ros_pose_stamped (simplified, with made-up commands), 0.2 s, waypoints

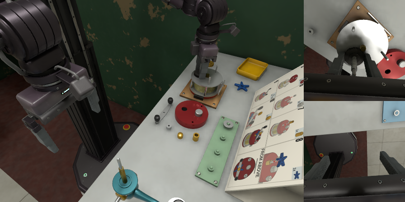R 209 -243 177, 0 0 -100, 0 -100 0, 110. L 338 194 86, 0 0 -100, 57 -82 0, 42. Base. Camera 485 -369 489, -39 60 -70, 86 51 -3
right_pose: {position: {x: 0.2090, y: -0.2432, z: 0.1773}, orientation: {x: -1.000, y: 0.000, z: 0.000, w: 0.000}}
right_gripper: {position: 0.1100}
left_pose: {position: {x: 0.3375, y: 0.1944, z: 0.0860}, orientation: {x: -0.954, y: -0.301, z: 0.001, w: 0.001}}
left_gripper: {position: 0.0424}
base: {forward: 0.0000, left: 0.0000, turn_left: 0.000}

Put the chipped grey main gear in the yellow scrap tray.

right_pose: {position: {x: 0.2092, y: -0.2431, z: 0.1773}, orientation: {x: -1.000, y: 0.000, z: -0.001, w: 0.000}}
left_pose: {position: {x: 0.3369, y: 0.1945, z: 0.0854}, orientation: {x: -0.954, y: -0.301, z: 0.001, w: 0.001}}
left_gripper: {position: 0.0323}
